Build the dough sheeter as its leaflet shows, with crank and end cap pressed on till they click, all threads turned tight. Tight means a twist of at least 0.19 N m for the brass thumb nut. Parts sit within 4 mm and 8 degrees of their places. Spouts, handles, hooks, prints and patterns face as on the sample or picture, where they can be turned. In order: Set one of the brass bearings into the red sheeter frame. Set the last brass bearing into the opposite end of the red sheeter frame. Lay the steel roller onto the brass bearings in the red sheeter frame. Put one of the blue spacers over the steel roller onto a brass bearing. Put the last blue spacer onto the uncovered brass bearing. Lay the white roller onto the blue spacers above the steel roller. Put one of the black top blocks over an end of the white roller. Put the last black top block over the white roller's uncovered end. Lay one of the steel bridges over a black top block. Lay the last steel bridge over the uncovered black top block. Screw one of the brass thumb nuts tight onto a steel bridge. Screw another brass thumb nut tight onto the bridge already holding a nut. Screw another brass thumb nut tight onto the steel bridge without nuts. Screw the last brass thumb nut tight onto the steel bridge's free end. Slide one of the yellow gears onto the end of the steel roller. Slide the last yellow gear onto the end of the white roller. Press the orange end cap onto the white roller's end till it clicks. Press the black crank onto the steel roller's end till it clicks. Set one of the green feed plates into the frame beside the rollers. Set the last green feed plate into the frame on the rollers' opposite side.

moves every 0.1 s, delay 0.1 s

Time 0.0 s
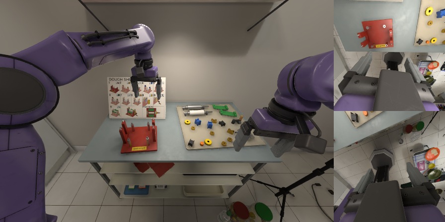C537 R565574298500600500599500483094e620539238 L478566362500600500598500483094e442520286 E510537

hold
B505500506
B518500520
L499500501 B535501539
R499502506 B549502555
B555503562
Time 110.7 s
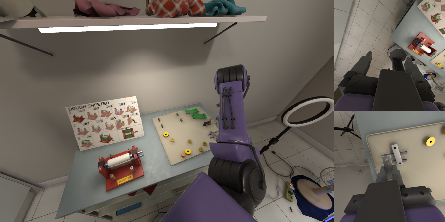C542 R594657381500600501409500458020e553545339 L360564271500600500574500568094e411518205 E458542

R443471480499473500500
R434482477499468500500
R429489476499465500500
R428491475499465500500
R428492475499465500500
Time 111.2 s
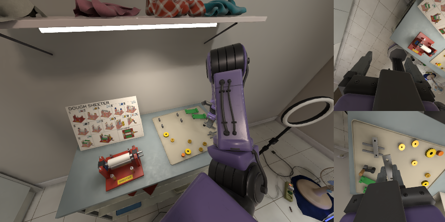C542 R566646372501600500439501421020e536526326 L360564271500600500574500568094e412518205 E458542

R427493474499465500500
R427493475499464500500
R427493475499464501500
R427493474499464501500
R427493474500465501500
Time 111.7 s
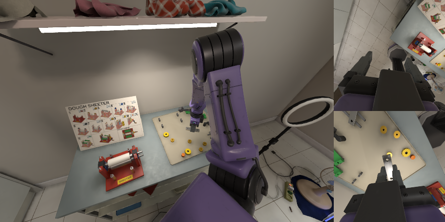C542 R534642361501600500488500401020e524519313 L360564271500600500574500568094e412518205 E458542

R428494473500465500500
R428494473500465500500
R428494472499464500500
R427494472499464501500
R427495471499464501500
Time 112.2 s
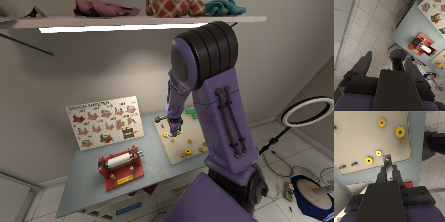C542 R506640351502600501535500406020e515516303 L360564271500600500574500568094e412518205 E458542

R428495471499464501500
R428495470500464500500
R428495470500464500500
R428496469499464500500e484507493
R428497469499464501500e488508502
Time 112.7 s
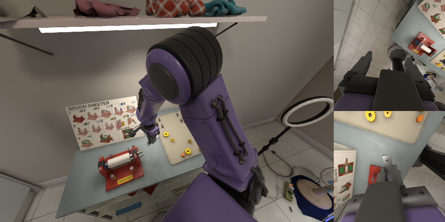C542 R476637338502600502578500438020e506517294 L360564271500600500574500568094e412518205 E458542

R428497468499465501500e490510510
R428497469500465501500e486513509
R428496468499465501500e483517513
R429496469499464501500e480521511
R431496469499466501500e479524513
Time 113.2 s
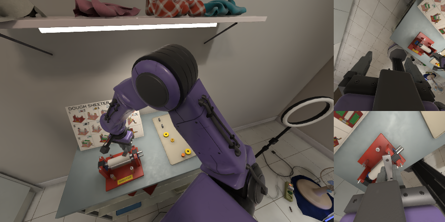C542 R445636325501600501599499486020e499523295 L360564271500600500574500568094e412518205 E458542

R436497472500468501500e478527513
R443498475500471501500e480529516
R452501479500475501500e480529513
R464509484500482501500e482529512
R475516489500488501500e486526510
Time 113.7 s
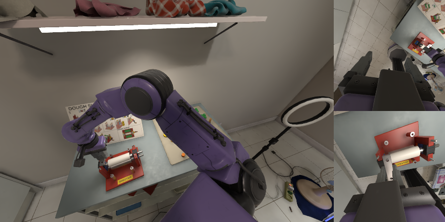C542 R418636313500600501594500533020e488537302 L360564271500600500574500568094e412518205 E458542

R487518494e490520509
R494514497500497501500
hold
hold
R501500500
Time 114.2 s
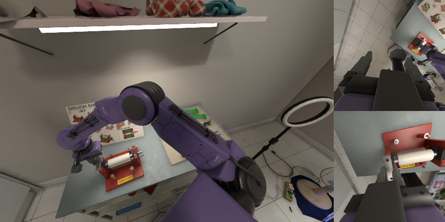C542 R414641311499600501592500539020e486542304 L360564271500600500574500568094e412518205 E458542

hold
hold
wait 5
R500502500
R500504500499500499500
R500506500
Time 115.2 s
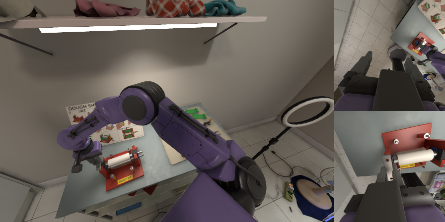C542 R414642312499600502592500539020e486542304 L360564271500600500574500568094e412518205 E458542

R500506500
R500507500
R500508500
R500509500
R500509500e500506505
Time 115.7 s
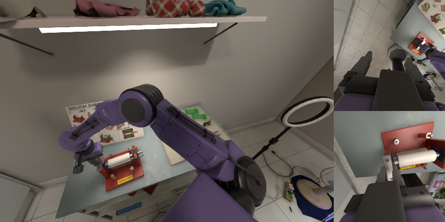C542 R414645312500600501592500539020e484545305 L360564271500600500574500568094e412518205 E458542

R501508500e500506507
R501506500e501506508
hold
hold
hold
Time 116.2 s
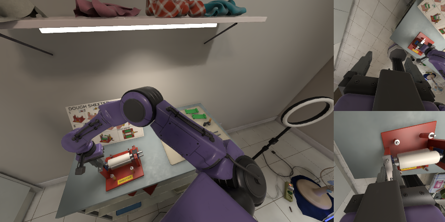C542 R414648312500600500592500539020e484547307 L360564271500600500574500568094e412518205 E458542

R500502500500500500510
R500502500500500500509
hold
hold
hold
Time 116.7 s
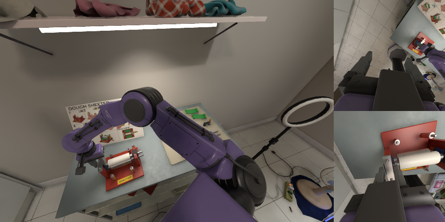C542 R414648312500600500592500539029e484547307 L360564271500600500574500568094e412518205 E458542

hold
R500494499
R501487500
R503476501500501500500
R507468503500503500500
R516469507500508500500
R528477512500514500500
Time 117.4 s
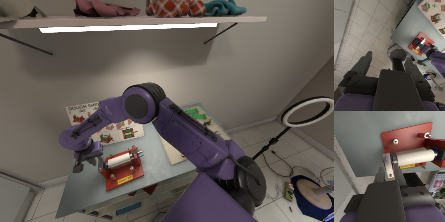C542 R416640312500600500593500537029e488540307 L360564271500600500574500568094e412518205 E458542

R543489518500521500500e529470506
R555497524500527500500e533470507
R564502527500532500500e536470506
R569503530500535499500
R571503530500536499500
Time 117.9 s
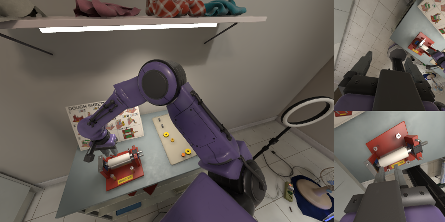C542 R436636321499600501600501501029e503527309 L360564271500600500574500568094e412518205 E458542

R571503530499536499500
R572503530500535500500
R572504530500535500500e534484502
R572504530500536499500
R572504530500536499500
